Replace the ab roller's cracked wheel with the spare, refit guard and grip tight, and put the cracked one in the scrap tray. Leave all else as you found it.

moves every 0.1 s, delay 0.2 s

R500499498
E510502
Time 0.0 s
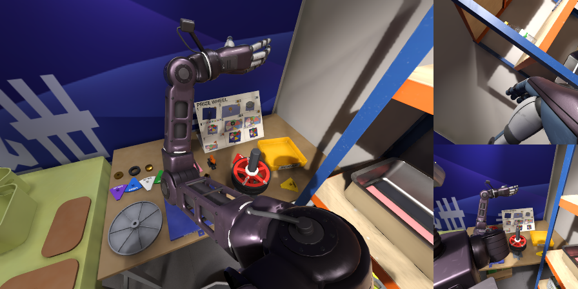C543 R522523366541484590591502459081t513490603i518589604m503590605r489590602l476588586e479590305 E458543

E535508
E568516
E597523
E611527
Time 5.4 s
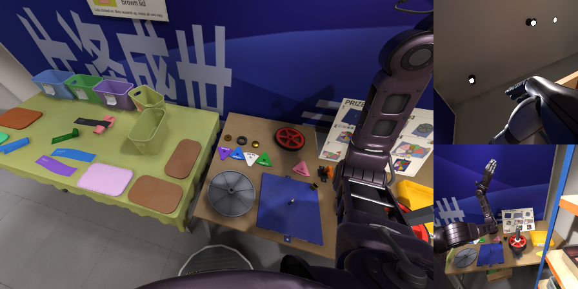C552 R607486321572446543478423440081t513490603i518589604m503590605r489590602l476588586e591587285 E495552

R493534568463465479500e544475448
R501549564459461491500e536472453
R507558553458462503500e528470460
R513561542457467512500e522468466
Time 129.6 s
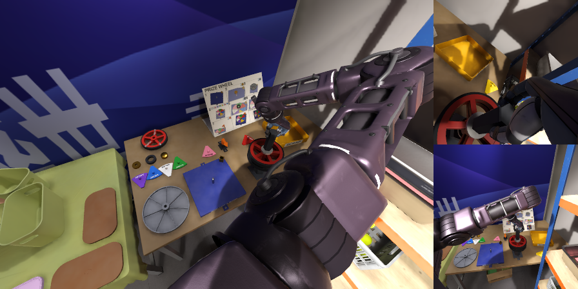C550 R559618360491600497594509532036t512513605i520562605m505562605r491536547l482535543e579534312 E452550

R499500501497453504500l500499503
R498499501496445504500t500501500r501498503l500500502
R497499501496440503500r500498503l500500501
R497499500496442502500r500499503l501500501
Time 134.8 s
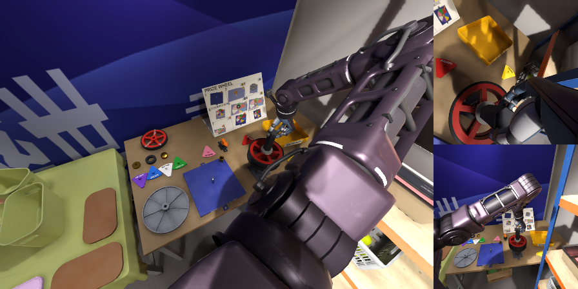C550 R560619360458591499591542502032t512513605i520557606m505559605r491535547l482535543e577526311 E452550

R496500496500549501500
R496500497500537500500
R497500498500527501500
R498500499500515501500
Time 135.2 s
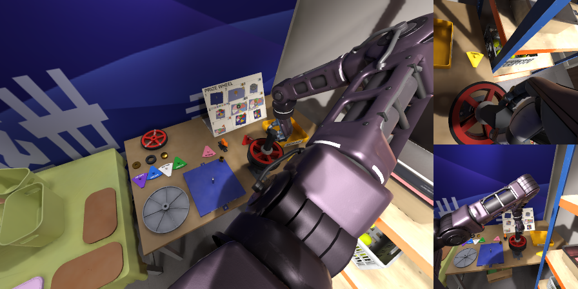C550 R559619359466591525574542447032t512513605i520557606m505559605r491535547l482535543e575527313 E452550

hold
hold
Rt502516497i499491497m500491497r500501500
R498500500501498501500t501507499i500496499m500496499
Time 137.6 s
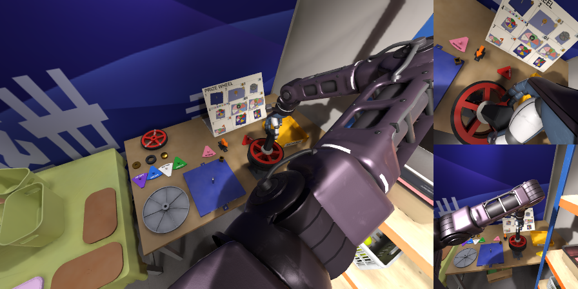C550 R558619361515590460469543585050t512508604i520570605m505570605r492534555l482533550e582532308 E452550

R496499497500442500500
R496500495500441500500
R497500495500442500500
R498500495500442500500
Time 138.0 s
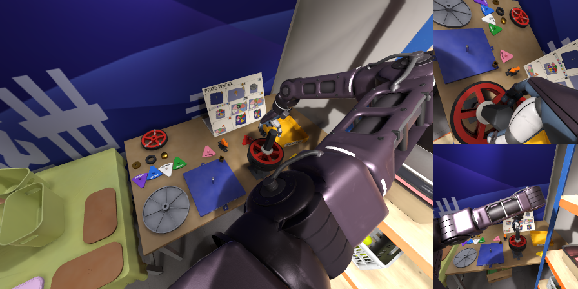C550 R558619360539591483417542536050t512508604i520570605m505570605r492534555l482533550e584537308 E452550

R499499495500442500500
R500499495500442500500
R501500495500443500500
R502500496500443500500t500505500i500495500m500495500
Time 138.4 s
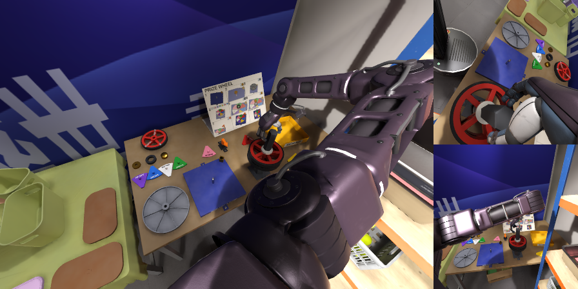C550 R557619359539591517416542465050t512508604i520570605m505570605r492534555l482533550e584540309 E452550

R502499497500448500500
R502499498500455500500t500505500i500495500m500495500
R501500498500465500500t500499500i500495500m500495500
R500500498500476500500i500495500m500495500
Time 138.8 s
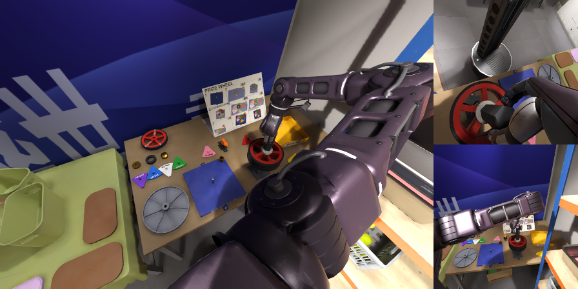C550 R558619359518591538460542419041t513512605i520566605m505566605r492534555l482533550e583541310 E452550

R500499499500488499500i500495500m500495500
R500499499500497499500i500495500m500495500
R499500499500502500500i500495500m500495500
R499500500500504500500i500495500m500499500
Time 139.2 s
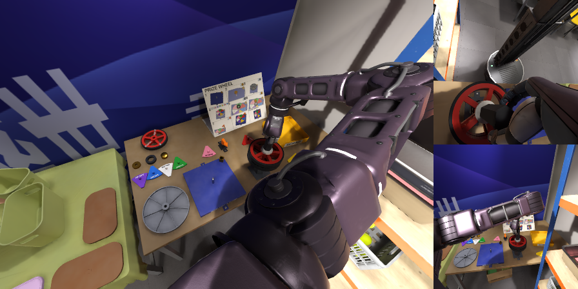C550 R558619359510591541479542412038t512510605i520560605m505560605r492534555l482533550e583541310 E452550

R499499500500508500500t500506499i500498499m500498499
R498500501500514500500t501514498i500496498m500496498r500500498l500500498
R497500501500525500500t502520497i499493498m500492497
R496500501500536499500i499492498m499491497r500500497l501500498
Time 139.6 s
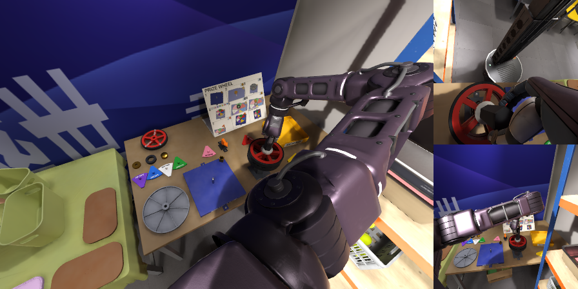C550 R558619359514591540470542415034t512512604i520558605m505559605r492534555l482533549e583541310 E452550

R496500502501547499500i499491498m499489497l501501498
R496500503501554500500i499490498r500500498
R497500503501557500500r500500498l500500498
R498500504500557499500
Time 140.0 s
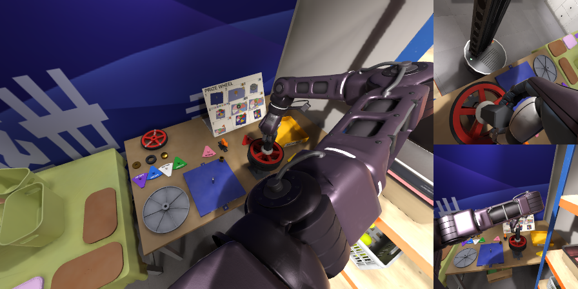C550 R557619359536591521421542455032t512513604i520557605m505559605r492534552l482534546e583540310 E452550

R499500504500557499500r500500498l500500498
R500500504501558499500
R501500503501558499500t502517497r500501498l500501498
R502500503500558499500e500492497
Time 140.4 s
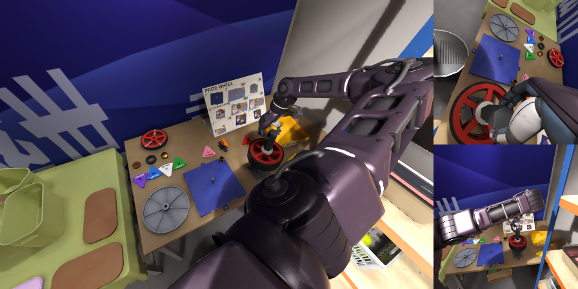C550 R557619360541591492411542516033t512513604i520557605m505559605r492534550l482534545e584538309 E452550

R502500502500558499500
R503500501500557499500r500501499l500501499
R503500500500557499500
R503500499499558499500
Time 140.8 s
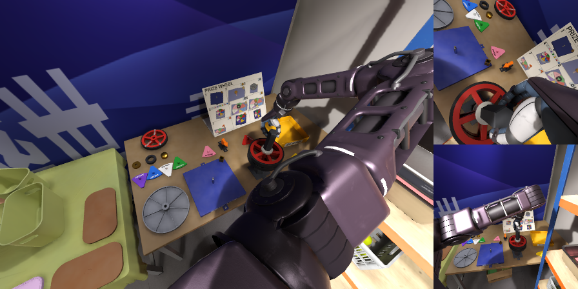C550 R558619361523591465449542575032t512513604i520557605m505559605r492535548l482535543e583533308 E452550

R504500499499559499500
R504500498499558499500r500501499
R503500496499558499500
R502500495499557500500e495496504
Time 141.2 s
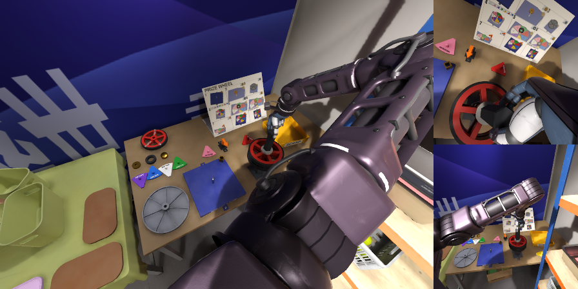C550 R559619361490591459520542589033t512513604i520557605m505559605r492535548l482535543e580528309 E452550

R502500495499558500500
R501500495499559500500
R500500494499558500500
R499500494499559500500
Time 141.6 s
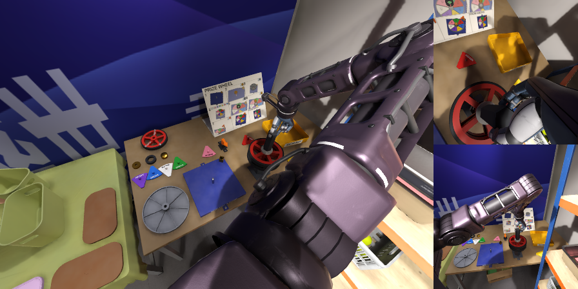C550 R559619360464591479577542548033t513513604i520557605m505559605r492536547l482535543e578526310 E452550

R498500494499558501500
R498500495499557501500
R497500495500552501500
R496500496500545500500
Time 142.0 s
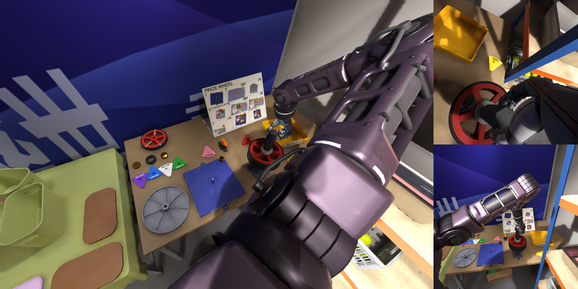C550 R559619359461591514585542469032t513513604i520557605m505559605r492536547l482535543e576526312 E452550

R496500497500534501500
R497500498500525501500
R498500499500514501500
hold
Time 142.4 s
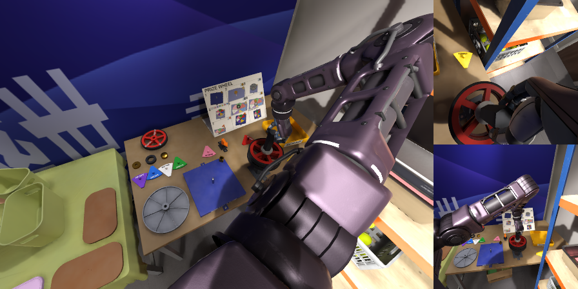C550 R559619359471591530564542435032t513513604i520557605m505559605r492536547l482535543e575527313 E452550

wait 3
R498500500
R497500501
hold
hold
R498500500501499500500t501513498i499493498m500492497
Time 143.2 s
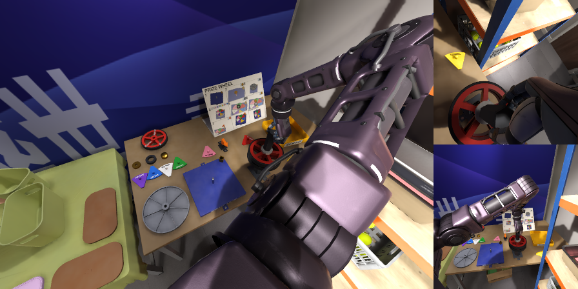C550 R559619359471591530563542434032t513513604i520557605m505559605r492536547l482535543e575527314 E452550

R498500501501498500500t500504499i500498499m500497499
R498500501501497501500t500499500i500501500m500501500
R498500500501497501500t500497500i500503500m500503500
R499500500501493501500t500495500i500505500m500505500
R499501501500486500500t499492500i500513500m500511500r500499504l500499503
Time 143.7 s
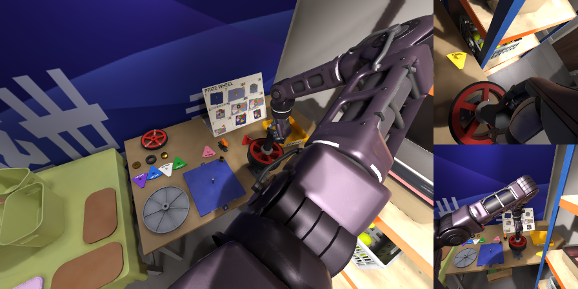C550 R559619359470591530565542436036t513512604i520560605m505561605r492536547l482535543e575527313 E452550

R500500502500475500500t500496500i500513500r500499503
R501500502500464500500t500500501i500507500m500505500r500498506l501498505
R501499502500453500500t500503500i499500500r500500503l500500503
R500499503500446500500i500498500r499500503
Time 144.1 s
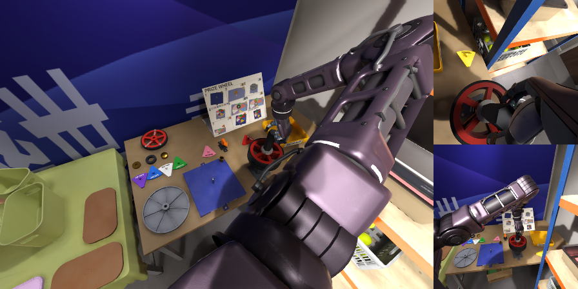C550 R559620360462590518581543460053t513506604i520572605m505571605r492535551l482534546e576527313 E452550

R499499504500443500500t500501500r500500502l500500501
R498500504500443500500i500499500r500499503l500500501
R497500503500443500500r500500501
R497499503500442500500r500500501l500500501
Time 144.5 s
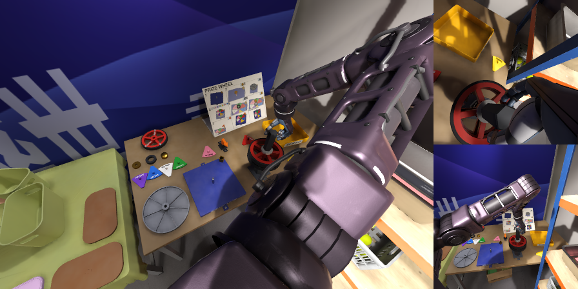C550 R559620360458590490588543519050t513508604i520571605m505570605r492534554l482534548e577526311 E452550

R496499503501443500500l501499502
R495500502501443500500
R494500501500443500500
R494499500500442500500
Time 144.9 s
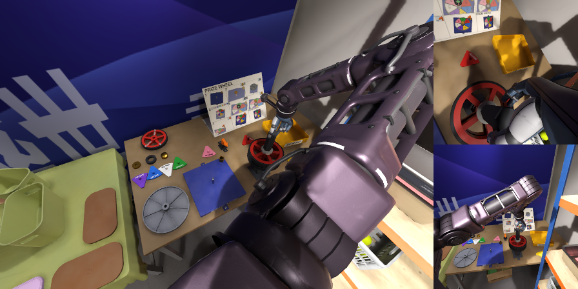C550 R559620361478591464548542577049t513508605i520570605m505570605r492534555l482533550e579528309 E452550

R494499499500442500500
R495500498500443500500
R495500497500442500500
R495500497500442500500
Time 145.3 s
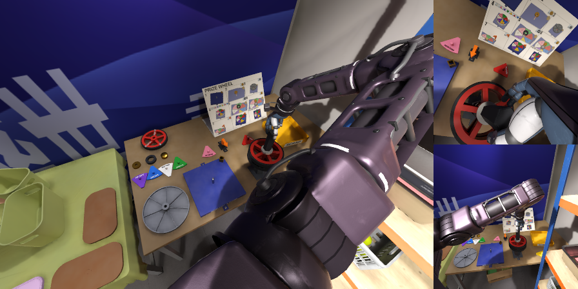C550 R558619361510591459478542588049t513508605i520570605m505570605r492534555l482533550e582532308 E452550

R495500496500441500500
R496500495500442500500
R498499495500442500500
R498499495500442500500
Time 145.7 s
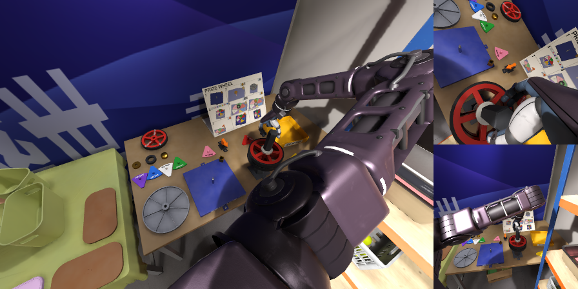C550 R557620360536591479421542545049t513508605i520570605m505570605r492534555l482533550e583537309 E452550

R499499495500443500500
R500500495500442500500
R501500495500442500500
R502500496500443499500t500505500i500495500m500495500
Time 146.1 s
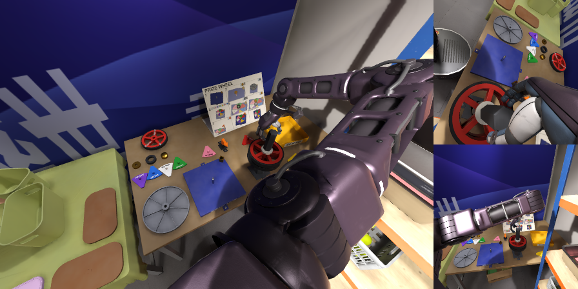C550 R557619360540591512413542475050t513508605i520570605m505570605r492534555l482533550e583540310 E452550

R502499497500448500500
R502499498500455500500i500495500m500495500
R501500498500466500500t499498500i500495500m500495500
R500500498500476500500i500495500m500495500
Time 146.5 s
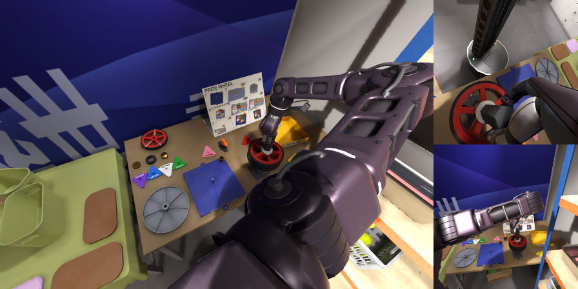C550 R558619359519591538459542419041t513512605i520565605m505566605r492534555l482533550e583541310 E452550

Ri500495500m500495500
Ri500495500m500495500
R499499500500502499500i500495500m500495500
R499500500500504500500t500501500i500499500m500499500
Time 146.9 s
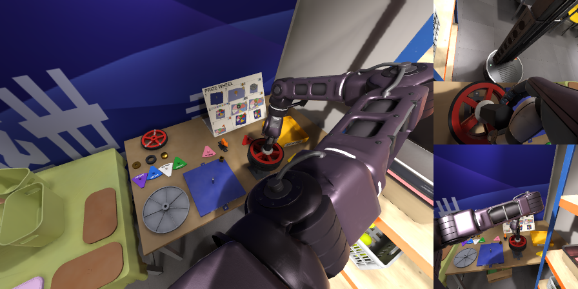C550 R558620359510591541478542412039t512509605i520560605m505561605r492534555l482533550e583541310 E452550

R499500500500508500500t501507499i500498499m500498498l500500499
R498499500500514500500t501515498i499495498m500495497r500500497l500500498
R497499501500525500500t502520497i499491498m500491497
R496500501501536500500t502516498l501500498
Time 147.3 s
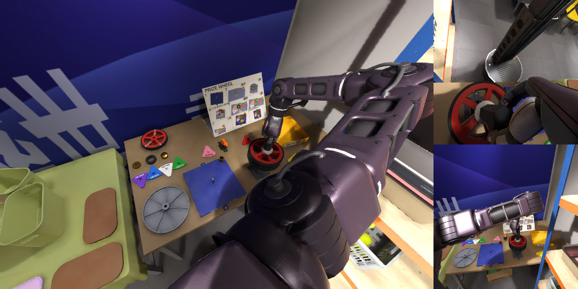C550 R558620359515591539468542415034t512512604i520558605m505560605r492534555l482533549e583541310 E452550

R496500502501547499500t502516498i499489498m499488497r500500498l501500498
R497500503501554499500r500500498
R497500504500557499500t502517497i499490497r500500498l500500498
R498500504500557499500r500500498l500500498
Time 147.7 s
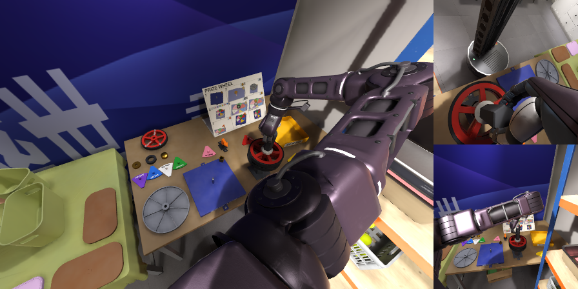C550 R557620359535591524426542448033t512513604i520557605m505559605r492534552l483533547e583541310 E452550

R499500504501558499500
R500500503501557499500i498492498r500500498l500500498
R501500503501557499500
R502500503500558499500e500492497
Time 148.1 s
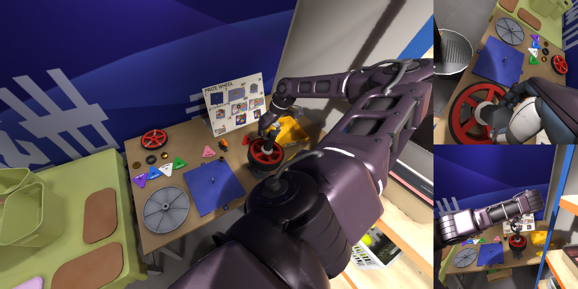C550 R557620360542591496410542508032t512513604i520557605m505559605r492534550l482533545e583538309 E452550

R502500502500558499500i499491498r500501499l500501499
R502500501500558499500
R503500500499558499500
R503500499499558499500
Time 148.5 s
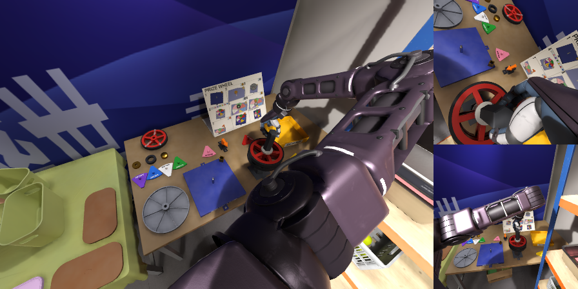C550 R557619361526591468443541571033t512513604i519557605m504559605r492534548l482534544e583533308 E452550

R503500498499558499500t502517497r499501499l500501499
R502500498499558499500
R502500497498558499500
R502500496498558500500
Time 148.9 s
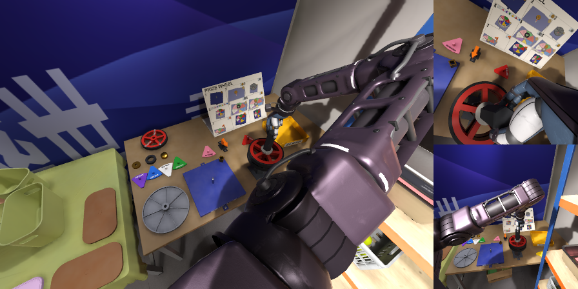C550 R558619361494591459511541590033t512513604i519557605m504559605r492535548l482535543e580528309 E452550

R501500495499557500500e497500504
R501500494499558500500e497501504
R500500494499558500500
R499500494498558501500
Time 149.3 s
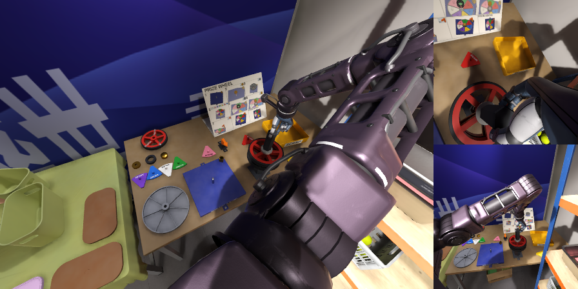C550 R559620361466591476572541555033t512513604i519557605m504559605r491536547l482535543e578526310 E452550

R497500494499558501500
R496500495499556501500
R496500495499552501500
R496500496500545501500
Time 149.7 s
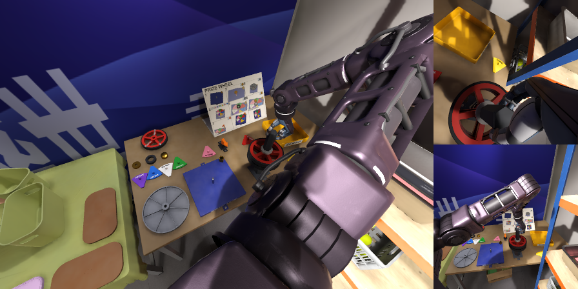C550 R559620360459591507590542486033t512513604i519557605m504559605r491536547l482535543e576526312 E452550

R496500497500535501500
R496500498500525501500
R497500499500513501500
R498500500501505501500
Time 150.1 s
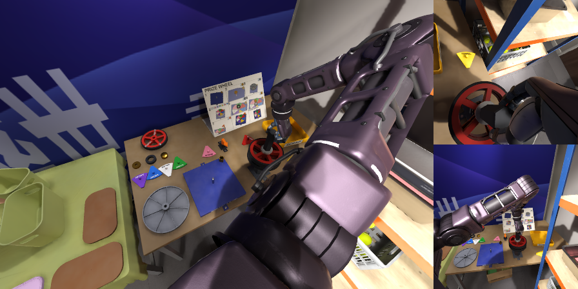C550 R559620359469591528568541439032t512513604i519557605m504559605r491536547l482535543e575527314 E452550

Rt500517497
hold
hold
R498500500501499501500t500509499i500495499m500494499
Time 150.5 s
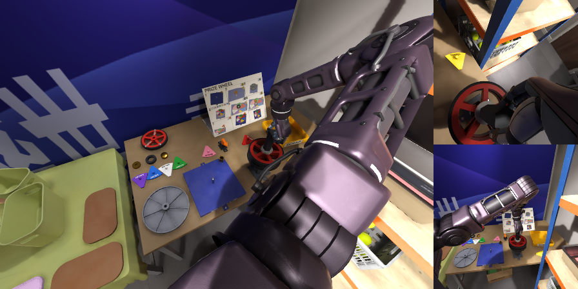C550 R559620359472591530563541434032t512513604i519557605m504559605r491536547l482535543e575528314 E452550

R498500500501498501500t501500500i500499500m500499500
R498500500501497501500t500498500i500502500m500502500
R499500501501496501500t500496500i500504500m500504500
R499500501500492501500t500492500i500513500m500512500r500500501l500500501
R500500501500487500500i500514499m501512499r500498503l500498504
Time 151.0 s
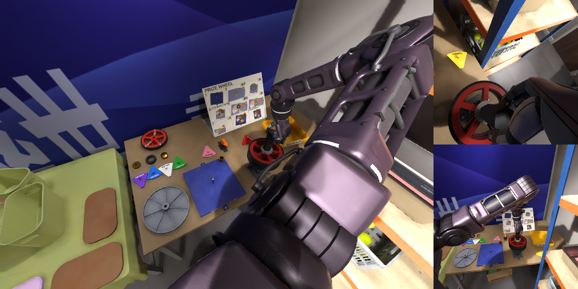C550 R559620359469590529565543438039t512510604i520561606m504562606r491536547l482535543e575527314 E452550

R500500501500475500500t500499500i500509499m501507499r500499505l500499503
R501499501500464500500t500503500i500501500m501501500r500499503l501498503
R500499502500453500500l501499504
R500499503501447500500r500500502
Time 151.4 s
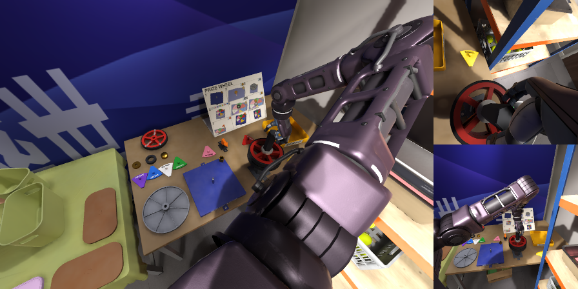C550 R559620360461591518581543461053t512506604i520572605m505571605r491534551l482533546e576527313 E452550

R499499504501443500500
R499500504500442500500
R497500504500441500500r500500502l500500501
R496500503500442500500
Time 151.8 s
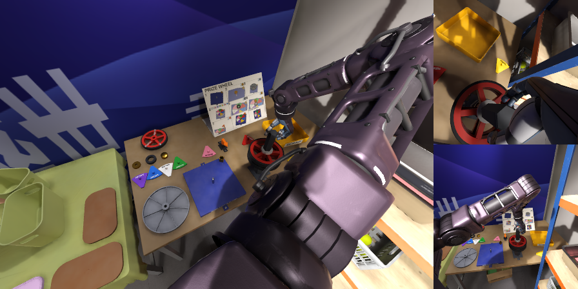C550 R559620360461590482583543537050t512508604i520570606m506570605r491534553l482532549e577526311 E452550

R495499502500442500500
R495499502500442500500r500500501
R495499501500442500500
R495500500500441500500
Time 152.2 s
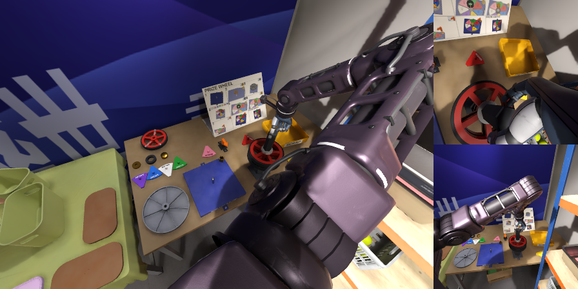C550 R558620361482590461539543582050t512508604i520570606m506570605r491534555l482532550e579528309 E452550

R494500499500442500500
R494500498500441500500
R495500497500442500500
R495499497500442500500
